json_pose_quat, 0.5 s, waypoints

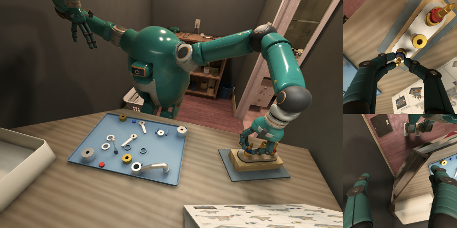R 291 -241 310, 0 0 -100, 0 100 0, 126, tips 0 -75 146, 12 74 147, -12 74 147. L 273 651 112, -7 -10 -99, 25 96 -12, 16, tips 0 17 145, 12 -16 147, -12 -16 146. Base. Camera 753 580 545, -67 -39 -63, -55 83 7
{"right": {"position": [0.291, -0.241, 0.310], "rotation": [0.002, 0.001, 1.000, 0.002], "gripper": 0.126, "thumb": [0.000, -0.075, 0.146], "index": [0.012, 0.074, 0.147], "middle": [-0.012, 0.074, 0.147]}, "left": {"position": [0.273, 0.651, 0.112], "rotation": [0.028, -0.130, -0.990, 0.055], "gripper": 0.016, "thumb": [0.000, 0.017, 0.145], "index": [0.012, -0.016, 0.147], "middle": [-0.012, -0.016, 0.146]}, "base": [0.000, 0.000, 0.000]}

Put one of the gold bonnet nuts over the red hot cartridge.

{"left": {"position": [0.279, 0.618, 0.171], "rotation": [0.025, -0.155, -0.986, 0.053], "gripper": 0.041, "thumb": [0.000, 0.030, 0.145], "index": [0.012, -0.028, 0.147], "middle": [-0.012, -0.029, 0.146]}}
